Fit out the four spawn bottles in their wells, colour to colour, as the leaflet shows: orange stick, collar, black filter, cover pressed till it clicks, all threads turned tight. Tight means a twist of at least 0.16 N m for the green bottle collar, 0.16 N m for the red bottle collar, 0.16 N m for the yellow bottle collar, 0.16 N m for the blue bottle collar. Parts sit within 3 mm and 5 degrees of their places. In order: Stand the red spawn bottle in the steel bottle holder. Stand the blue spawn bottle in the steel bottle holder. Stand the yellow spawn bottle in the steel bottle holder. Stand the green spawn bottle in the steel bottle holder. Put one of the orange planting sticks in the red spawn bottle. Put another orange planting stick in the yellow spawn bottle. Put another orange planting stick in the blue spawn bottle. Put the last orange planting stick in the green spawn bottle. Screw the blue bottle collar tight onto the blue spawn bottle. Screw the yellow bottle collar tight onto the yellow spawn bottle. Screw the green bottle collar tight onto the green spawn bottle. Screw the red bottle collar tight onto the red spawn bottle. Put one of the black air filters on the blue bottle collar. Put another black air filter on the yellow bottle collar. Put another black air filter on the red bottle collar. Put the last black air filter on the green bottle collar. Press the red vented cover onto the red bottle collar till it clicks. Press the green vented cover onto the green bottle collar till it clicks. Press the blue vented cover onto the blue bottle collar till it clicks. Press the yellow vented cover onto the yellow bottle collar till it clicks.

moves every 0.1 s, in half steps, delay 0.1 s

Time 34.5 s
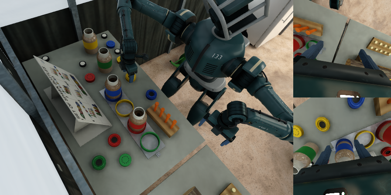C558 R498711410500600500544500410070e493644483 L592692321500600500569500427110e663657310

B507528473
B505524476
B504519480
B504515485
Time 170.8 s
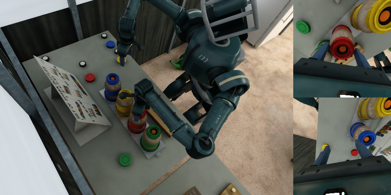C558 R493692423500600500462500408076e509639495 L514711354500600500520500598076e568667303

L500502500500402500500
L500500500500402500500
Re502500500 L500500500500402500500e500494500
L500500500500404500500
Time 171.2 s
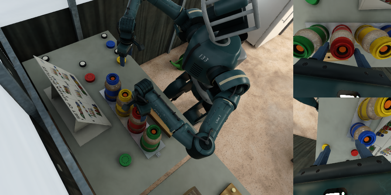C558 R493692423500600500462500408076e509638495 L514711354500600500441500581076e568666303

L500500500500406500500
L500500500500414500500
L500500500500428500474
L500500500500458500500
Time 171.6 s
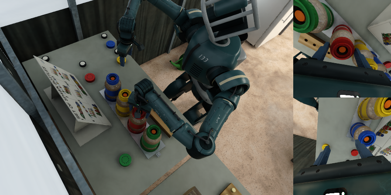C558 R493692423500600500462500408076e509638495 L514711354500600500404500527076e568666303

hold
hold
hold
hold
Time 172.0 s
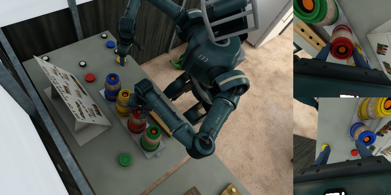C558 R493692423500600500462500408076e509638495 L514711354500600500401500515065e568666303

hold
hold
L500502500500508500500
L500508500500522500500
L500514500500532500500
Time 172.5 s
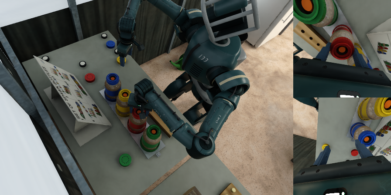C558 R493692423500600500462500408076e509638495 L514711354500600500402500520065e568667303

L500518500500536500500
L500522500500536500500
L500522500500536500500
L500524500500536500500
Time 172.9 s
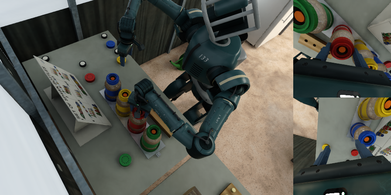C558 R493691423500600500462500408076e509638495 L514711354499600500412500547065e568667303

L500524500500536498500
L500524500500536498500
L500524500501538498500
L500524500501538498500
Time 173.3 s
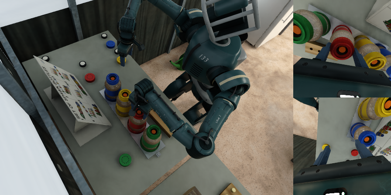C558 R493692423500600500462500408076e509638495 L514711354499600499425500567065e568668303

L502524500500536498500
L500524500500536500500
L500524500501536498500
L500524500501536498500
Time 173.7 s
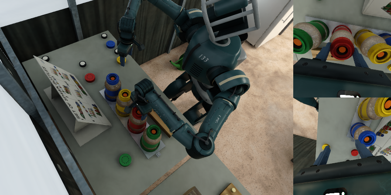C558 R493691423500600500462500408076e509638495 L514711354499600500449500586065e568668303

L502524500500536498500
L502524500500536498500
L502522500500538498500
L500522500501532498500
